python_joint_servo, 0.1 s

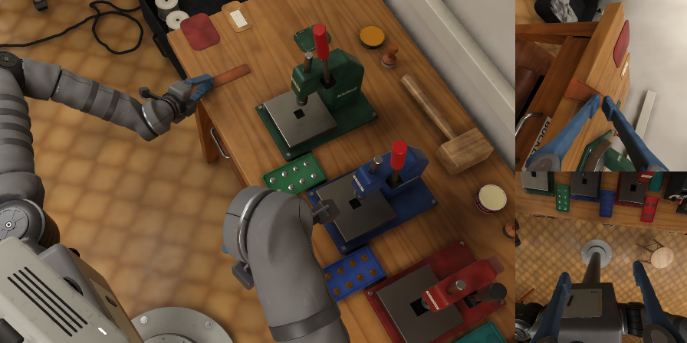R joints 145 30 -92 99 -87 133 -160, 327 -94 491, 0 0 -100, 13 -99 0, 124. L joints 88 75 -124 114 16 -65 -142, 580 495 30, 82 31 -48, 45 17 87, 5. Camera 217 -217 1290, 23 31 -92, 81 -59 1
right.servo_j([2.525, 0.517, -1.604, 1.731, -1.518, 2.326, -2.800])
right.gripper.move(0.124)
left.servo_j([1.539, 1.315, -2.164, 1.998, 0.276, -1.133, -2.475])
left.gripper.move(0.005)

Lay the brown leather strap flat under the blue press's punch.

left.servo_j([1.466, 1.357, -2.163, 2.140, 0.157, -1.331, -2.331])
left.gripper.move(0.030)
